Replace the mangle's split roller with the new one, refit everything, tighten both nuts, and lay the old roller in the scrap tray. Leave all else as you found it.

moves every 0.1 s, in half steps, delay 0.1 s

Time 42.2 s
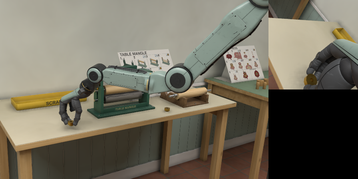C516 R436629568500600500411500546020t520534648i531574650m508572650r487552567e545566529

R502516504497500500500
R500532506t501511497i499494498m499494497
R499528504499500499500t500504499i500498499m500498499
R497512500t500499500i500501500m500501500
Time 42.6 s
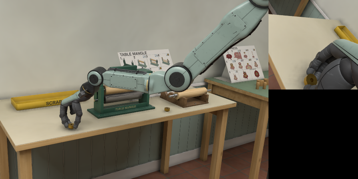C516 R436634569500600499411501546021t520534648i531574650m508572650r487552567e545565530

R499502499
Ri500501500m500501500
Rt500499500i500501500m500501500
Rt500497500i500503500m500503500
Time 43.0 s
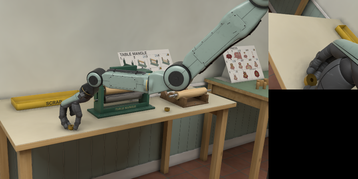C516 R436634569501600499411501546024t520532648i531576650m508574650r487552567e544565530

Rt500493500i500508500m500509500r500498503
Rt500491500i500510500m500513500r500497507
Rt500494500r500497508
Rt500498500m500505500r500498508
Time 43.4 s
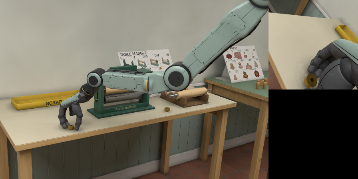C516 R436635569501600499411501546041t520525648i531585650m508584650r487550572e544565530

R500496500t500504501i500497500m500497500r500499506
R500474500t500507501i500495500m500495500r500500504
R500448500i500495500m500495500
R501422501t499506500i500496500m500496500
